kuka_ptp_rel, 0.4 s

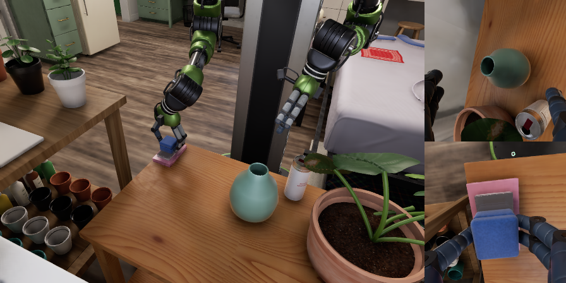R joints -14 -20 101 -39 -93 -72, 309 -237 670, 0 -1 -100, 4 100 -1, 45, tips 0 -30 145, 12 31 147, -12 31 147. L joints -12 -35 140 14 -100 9, 327 126 867, 66 -25 -71, -75 -9 -66, 126, tips 0 75 145, 12 -74 147, -12 -74 147. Torso joints 609. Camera 959 180 1265, -74 -29 -61, -39 92 4

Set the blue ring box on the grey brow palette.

R: PTP_REL {A1 0.06, A2 0.09, A3 -0.02, A4 0.00, A5 -0.02, A6 -0.10}
R: GRIP(30.0)
L: PTP_REL {A1 -0.03, A2 0.06, A3 -0.02, A4 -0.01, A5 -0.05, A6 0.04}
